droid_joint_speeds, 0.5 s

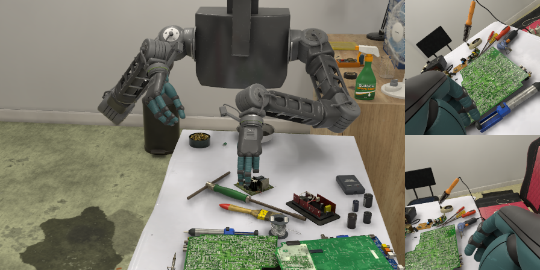R joints 47 32 -25 115 39 -89 79, 600 -146 281, 26 60 -75, 91 -42 -2, 27, tips 16 27 124, 23 68 125, 6 69 125, -10 40 64. L joints 60 18 -57 90 24 -86 54, 647 43 130, 10 1 -100, -99 -3 -10, 31, tips 15 -24 124, 23 -69 125, 6 -70 125, -10 -40 66. Torso joints 216. Camera 1985 87 820, -91 -11 -39, -12 99 0

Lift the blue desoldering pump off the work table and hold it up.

[-0.21, -0.22, 0.06, 0.19, -0.38, 0.12, 0.62, 0.63, 0.000, -0.003, 0.000, 0.000, 0.002, 0.000, 0.000, 0.002, 0.000, 0.000, 0.000, 0.000, 0.15, -0.50, -0.08, -0.93, -0.19, 0.47, -0.03, 0.64, 0.000, 0.005, 0.002, 0.000, -0.003, 0.002, 0.002, -0.005, 0.001, 0.000, 0.000, 0.002, 0.000]
